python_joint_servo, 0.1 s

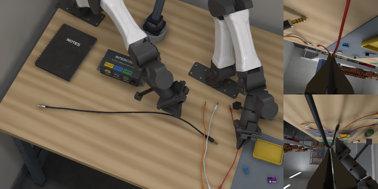R joints 61 45 53 32 66 -34, 323 262 131, -1 81 -59, -96 -16 -21, 4. L joints -51 -24 148 13 67 -18, 281 483 59, 71 23 -67, -37 93 -6, 3. Camera 971 420 1492, -42 -19 -89, -50 86 5
right.servo_j([1.060, 0.791, 0.929, 0.551, 1.160, -0.593])
right.gripper.move(0.004)
left.servo_j([-0.885, -0.411, 2.575, 0.225, 1.161, -0.317])
left.gripper.move(0.003)

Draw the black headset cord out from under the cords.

right.servo_j([1.066, 0.801, 0.884, 0.533, 1.139, -0.551])
right.gripper.move(0.002)
left.gripper.move(0.001)
